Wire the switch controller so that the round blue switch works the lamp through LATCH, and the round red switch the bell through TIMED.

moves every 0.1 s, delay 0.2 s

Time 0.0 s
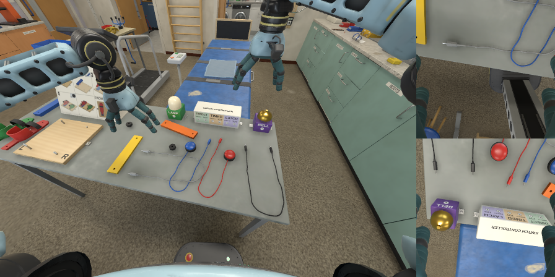C550 R536554353501600500400501502112t519434631i519566631m481566631r481434631e572514287 L438581332500600500600500497112t519566631i519434631m481434631r481566631e387538276

R501500498 L501499499
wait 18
B502503498
B508509492
B517519484
B526529476
B533537469
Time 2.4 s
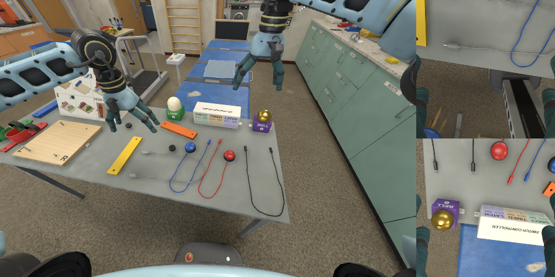C550 R536554354500600501400500502112t519434631i519566631m481566631r481434631e572514288 L437580333500600500600500497112t519566631i519434631m481434631r481566631e387538276

B539543463
L498500499 B543547459
B546549457
B546549457
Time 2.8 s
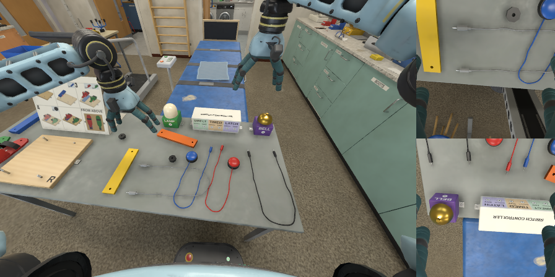C550 R536555354501600500400501502112t519434631i519566631m481566631r481434631e573515286 L438581333500600500600500497112t519566631i519434631m481434631r481566631e389538272

B545548458
B541545461
B536540466
B529532472
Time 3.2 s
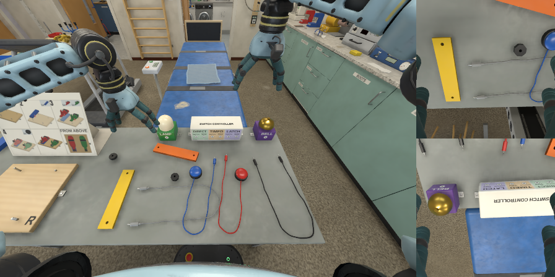C550 R536555353501600500400501502112t519434631i519566631m481566631r481434631e574514285 L438581332500600500600500497112t519566631i519434631m481434631r481566631e389538272

B522524479
B513515487
R503499497
hold
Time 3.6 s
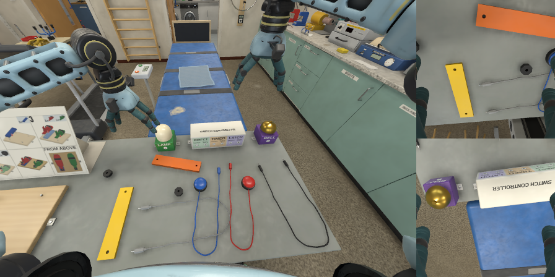C550 R537554353501600500400501502112t519434631i519566631m481566631r481434631e574514285 L438581332500600500600500497112t519566631i519434631m481434631r481566631e389538273

hold
hold
hold
R507513497500499500500t500502500i500498500m500498500r500502500 L510508500500487500500t500498500i500502500m500502500r500497500
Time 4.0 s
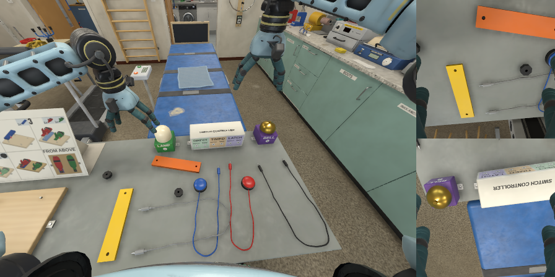C550 R536554353500600500400500502112t519434631i519566631m481566631r481434631e572514287 L438580332500600500600500497112t519566631i519434631m481434631r481566631e387538276

R517526492500498500500t500512500i500488500m500488500r500512500 L523515497500473500500t500488500i500512500m500512500r500488500
R528541486500497500500 L538524493500456500500t500488500r500488500
R536551482500496501500t500511500i500489500m500489500r500511500 L548529492500445500500t500489500i500511500m500511500r500489500
R539558481500495501500t500511499i500490499m500490499r500510499 L554534493500438500500t500489500i500511500m500511500r500489500e523501524
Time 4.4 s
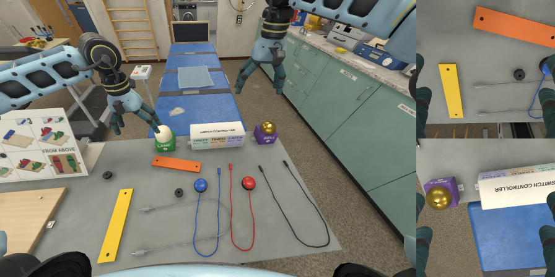C550 R539559352501600500400501501103t519441632i519560632m481560632r481440632e575514286 L441583332500600500599500513104t519559632i519440632m481440632r481560632e389538276

R539561481500495500500t500511497i500489499m500489499r500511499 L555536493500435500500t500489497i500511499m500511499r500489498e527501526
R538561481500494500500t500511493i500489495m500489495r500511495 L555537493500434500500t500489493i500511495m500511495r500489494e531500527
R538561481500495500500t500515485i500488488m500488488r500512488 L554536492500433500500t500486486i500511489m500511489r500488488e534501527
R538561480500495500500t500515483i500483482m500483482r500517482e537529488 L554536492501433499500t500484483i500517482m500517482r500483482
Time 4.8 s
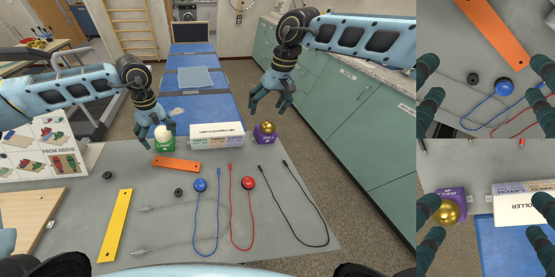C550 R550576347500600501400500496076t519455630i519547631m481547631r481453631e589519282 L457594330500600500572501569076t519545630i519453631m481453631r481547631e394538284

R538562480499495500500t500513486i500486484m500486484r500514484e534532488 L554536492501433499500t500487486i500515484m500515484r500486485
R539562480499495500500t500509491i500489488m500489488r500511488e533536487 L555537492501433499500t500491490i500512487m500512487r500489488
R539561481500494500500t500509496i500491493m500491493r500509493e530536486 L555537492500433499500t500492495i500509492m500509492r500491493
R538561482500494500500t500510498i500492496m500492496r500508496e528536484 L555537493500433499500t500491498i500508496m500508496r500492496
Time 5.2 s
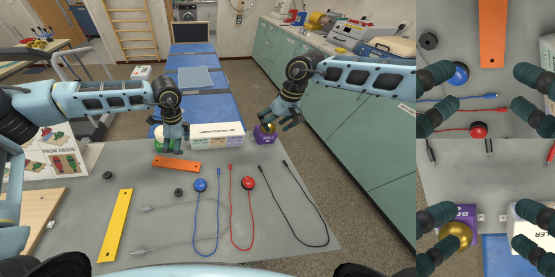C550 R562596342500600500400500491041t519472612i519530615m481530615r481470615e601526278 L473605328500600500509500600042t519528613i519470615m481470615r481530614e405539292

R538561481500495500500t500503499i500491498m500491498r500509498e526538483 L554537493500433500500t500496499i500509498m500509498r500491498
R538561481500495500500t500501499i500500499m500500499r500500499e521536485 L554536493501433500500t500495500i500504499m500504499r500497499
R538560481500495500500t500506497i500494496m500494496r500506496e520535482 L554536493501434500500t500499499m500501499r500499499
R538556481t500503500i500497499m500497499r500503499e516531483 L554537492501434499500t500495498i500505497m500505497r500495497
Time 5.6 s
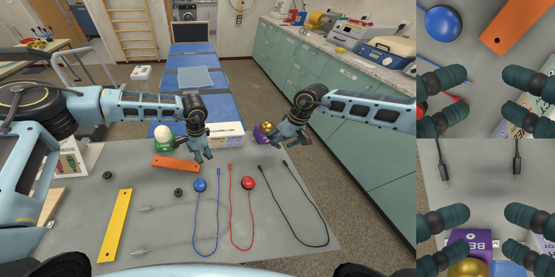C550 R573615337500600500401500485024t519480609i519521610m481521610r481479610e610538273 L490617327499600499442500582024t519520609i519479610m481479610r481521609e419542299

R536550482500497499500t500504498i500491496m500491496r500509496e513527485 L554537493501437499500t500499500i500503500m500503500r500497500
R530540485t500499501i500498501m500498501r500502501e509519488 L551536493501451499500t500497498i500506497m500506497r500494497
R523529488t500504499i500495498m500495498r500505498 L548533493501469499500t500501501i500499501m500499501r500501501
R514518492t500499501i500502502m500502502r500498502 L539528494i500499501m500500501r500500501
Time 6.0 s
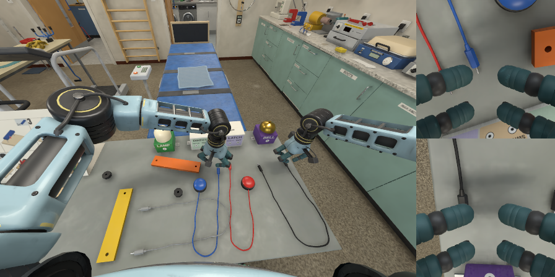C550 R584630332499600499402499481017t519484608i519517608m481517608r481483608e616547268 L505627325499600499406499534018t519516608i519483608m481482608r481518608e436547303

Rt500499501 L530522495
L518513498
L509507498
R499499499
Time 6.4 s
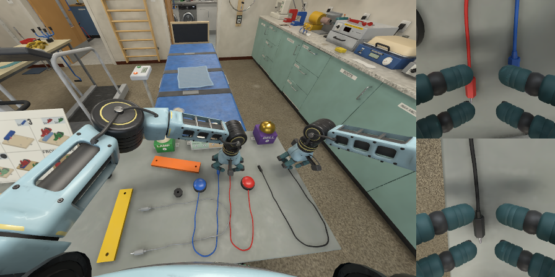C550 R590638329500600499402500480016t519484608i519516608m481516608r481484608e617551266 L519637323499600500400499508018t519517609i519483609m481483609r481517609e450554303

hold
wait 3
R498498498 L498499499
hold
hold
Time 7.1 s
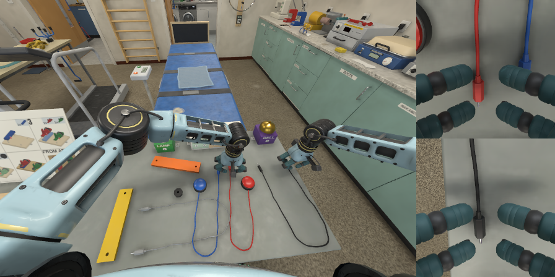C550 R590639329500600500402500480017t519483609i519517609m481517609r481483609e617551265 L521638323500600500400500508019t519517609i519483609m481483609r481517609e452555302

hold
hold
R503509497 L502508497498500498500
R506518496501499500500 L505517495496500496500
R507524495 L507522494495500495500
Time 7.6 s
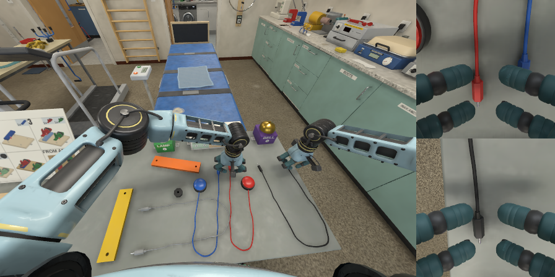C550 R590638329500600500402500480017t519483609i519517609m481517609r481483609e618551265 L521638323500600500400500508019t519517609i519483609m481483609r481517609e452555302

R507523495501498500500e500513500 L506522495496500496500e503514497
R504519497 L504518496497500497500e503515497
R502516497 L501516497
R500514498 L500514498
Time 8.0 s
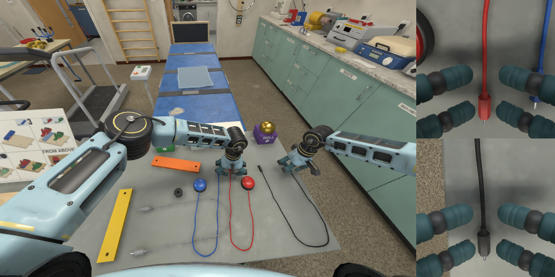C550 R592645328500600500402500479017t519483609i519517609m481517609r481483609e618553265 L523645322504600495400504507019t519517609i519483609m481483609r481517609e453559302

R500513498500500500500 L499513499
R500509499
hold
L499502499
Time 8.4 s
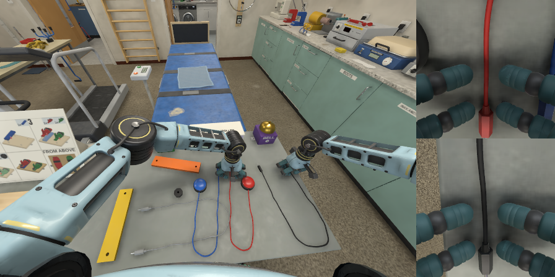C550 R592650328500600500402500478017t519483609i519517609m481517609r481483609e617555266 L523649322505600494400505507019t519517609i519483609m481483609r481517609e454564301

Rt500504501i500496501m500495501r500504501 Lt500495500i500505500m500505500r500496501
hold
Rt500504501i500496501r500504501 Lt500495500i500505500m500505500
Rt500504500i500495500m500495500r500505500 L500501499t500495500i500505500m500505500r500496501
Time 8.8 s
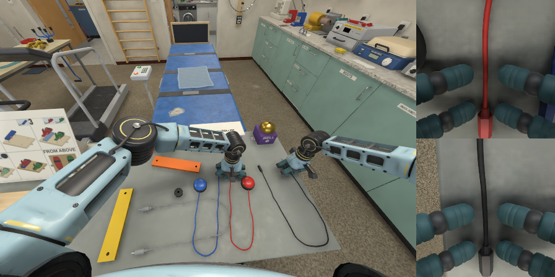C550 R593650328500600500402500478014t519485608i519515609m481515609r481485609e617556267 L523650322505600494400505507015t519515609i519484609m481485609r481515608e455564301

Rt500505500i500495500m500495500r500505500 Lt500495500i500505500m500504500r500496501
Lt500495500i500505500m500504500
Rt500504501i500496501m500501501r500499501 Lt500495500i500505500m500499501r500502502
Rt500504501i500496501 Lt500495500i500505500r500502501
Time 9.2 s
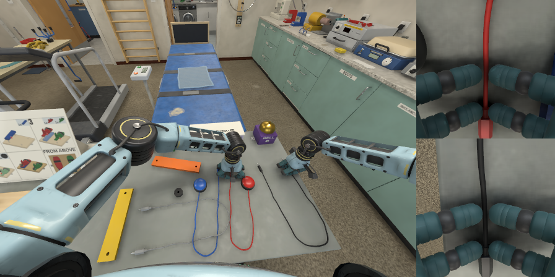C550 R593650328500600500402500478002t519491608i519510608m481509608r481490608e617556267 L523650322505600495400505507003t519509609i519490609m481490608r481510608e455564301

Rt500504501i500496501 Lt500495500i500505500
Rt500505500i500495500 Lt500495500i500505500
Rt500505500i500495500 Lt500495499i500506499
Rt500501500i500499500m500499500r500501500
Rt500506494i500490492m500490493r500510493 Lt500496496i500506495m500504497r500496498
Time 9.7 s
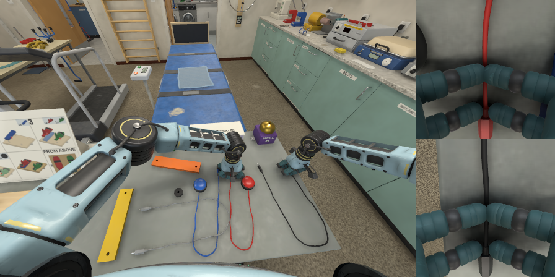C550 R593650328500600500402500478000t519495609i519507609m481511609r481489609e617556267 L524650322505600494400506508000t519505610i519493611m481490609r481511608e455564301

Rt500511489i500482484m500482485r500518485 Lt500490491i500515487m500513490r500487491
Rt500515485i500478477m500479479r500521479 Lt500485485i500521477m500520482r500481483
Rt500514488i500480481m500483484r500517484 Lt500484484i500522475m500519481r500482482
Rt500513489i500481482m500485487r500515487 Lt500486487i500520479m500515486r500485487
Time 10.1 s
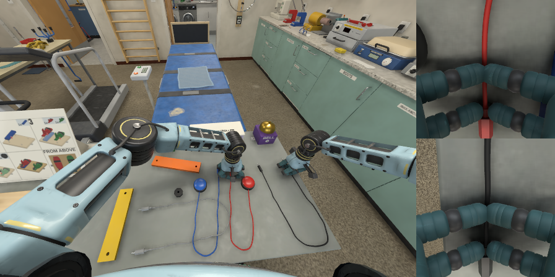C550 R593650328500600500402500478000t519495609i519507609m481507607r481492607e617556267 L524650322505600494400506508000t519505610i519493610m481491608r481509607e455564301

Rt500513488i500481481m500485486r500515486 Lr500486488
Ri500480481r500516486 Lt500486486i500521479m500515487r500486487
Rt500514487i500480480m500484485r500516485 Li500521478m500515486r500485487
Rm500484484 Lt500485486
Ri500479479m500483484r500517484 Lt500485485i500522477m500516485r500485486
Rt500514486i500479478m500483483r500517483 Li500522476r500484485
Lm500517484
R499500499 L499498500t500484484
R499497499 L499496500
R499494499 L499492500r500484484
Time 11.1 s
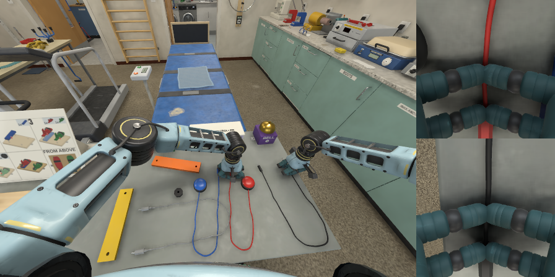C550 R592650328500600500402500478000t519495609i519507609m481506606r481493606e617556267 L524650322505600495400505508000t519504610i519494610m481494606r481506606e455564301

R499489499 L499489499t500486487i500520480m500514487r500486487
R499485498t500513489i500481483m500486487r500514487 L499485498t500489490i500517485m500511491r500489491
R498481499t500510492i500485487m500489491r500511491 L498481498t500491493i500513489m500507495r500493495
R494479505t500508494i500488491m500493495r500507495 L494473498
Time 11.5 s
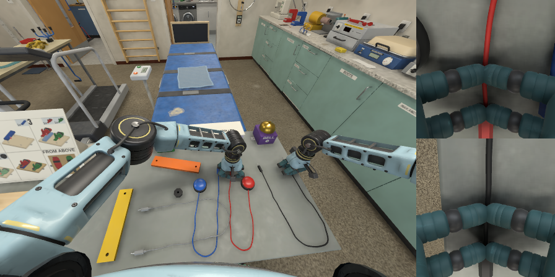C550 R592649328500600500402500478000t519495609i519507609m481506606r481493606e617555266 L523648321505600494400505507000t519504610i519494610m481494606r481507606e454563301

R488478513 L489465498
R482484522500503500500 L484453498
R477492527500505500500t500508494 L479445497t500490491i500516486m500509492r500491492
R475500529500508500500 L474441496t500488490i500518484m500511490r500489490
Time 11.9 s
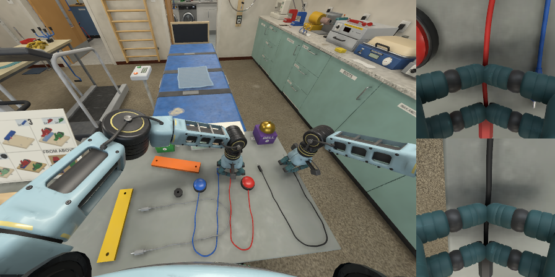C550 R591643329500600500402500478000t519495609i519507609m481506607r481493607e617554266 L522641321505600495400506507000t519504610i519493610m481494607r481507607e451559302

R476505530500508500500 L468444496t500487488i500519482m500513488r500487488
R480505527500507500500t500509493i500487490m500491493r500509493 L460455495500498501500t500486487i500521479m500515486r500485486
R486504522t500510492i500485488m500489491r500511491 L450468494501496501500t500485485i500522477m500516484r500483484
R491501515501503500500t500511490i500483485m500487488r500513488 L441482492501494502500t500484484i500523475m500517482r500483482
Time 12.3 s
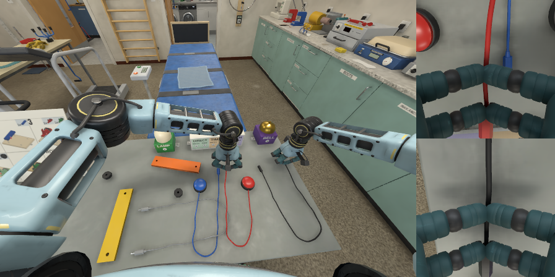C550 R584642338500600500401500485000t519495609i519507609m481507607r481493607e612554274 L515625321505600495400506507000t519504610i519493610m481494607r481507607e441549303

Rt500509493i500486489m500490492r500510492 L434491491501493502500
Rt500508494i500488491m500492494r500508494 L430496490501493503500
L429499490501493503500
L428500491501493503500
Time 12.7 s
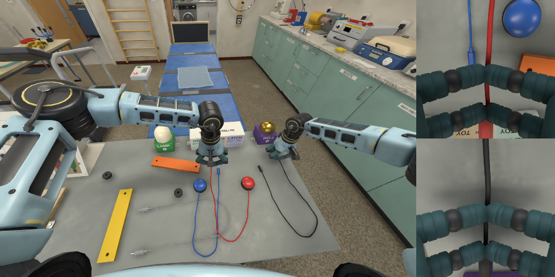C550 R581643344500600500401500489000t519495609i519507609m481506607r481493607e607555279 L499617319505600497400505503000t519504610i519494610m481494607r481507607e425542301

L429500491501493503500
L433500491501494502500e449498468
L440500492501494502500
L451501493501495502500
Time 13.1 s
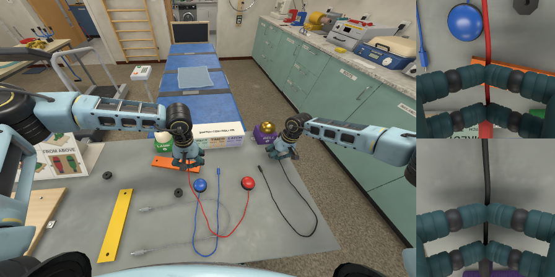C550 R581643344500600500401500489000t519495609i519507609m481507607r481493607e607555279 L478616316503600499400503495000t519504610i519494610m481494607r481507607e406541293

L463501494
L477500496500498502500
R500500499 Lt500485485i500522477m500516484r500484484
Lt500487488i500519482m500513488r500487488
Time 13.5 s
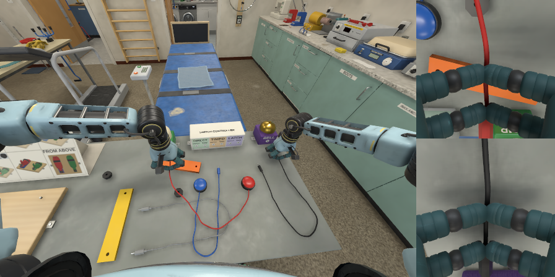C550 R581643344500600500401500489000t519495609i519507609m481507607r481493607e608555279 L462616315501600500401502490000t519504610i519494610m481494607r481507607e394541284

L498500499t500490491i500515487m500509492r500491492
Lt500491493i500513489m500507494r500493494
hold
hold
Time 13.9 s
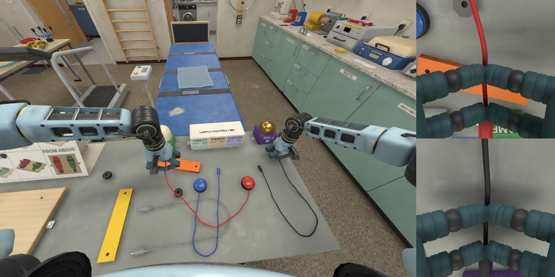C550 R581643344500600500401500489000t519495609i519507609m481507607r481493607e608555279 L459616314500600500401500489000t519504610i519494610m481494607r481507607e392541282

hold
hold
hold
hold
hold
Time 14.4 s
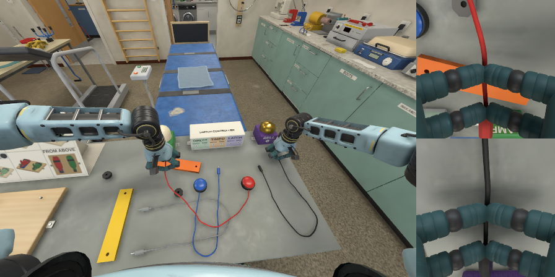C550 R581643344500600500401500489000t519495609i519507609m481507607r481493607e608555279 L459616314500600500401500489000t519504610i519493610m481494607r481507607e392541282

R494498504496499499500
R489497509492499499500
R487497512
R490498512
R494499510
R498499508
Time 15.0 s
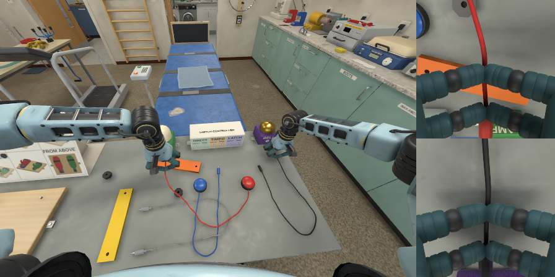C550 R579643346501600495401500488000t519495609i519507609m481507607r481493607e603556284 L459616314500600500401500489000t519504610i519493610m481494607r481507607e392541282

R498499507
R499499506
R499499504500500500500
hold
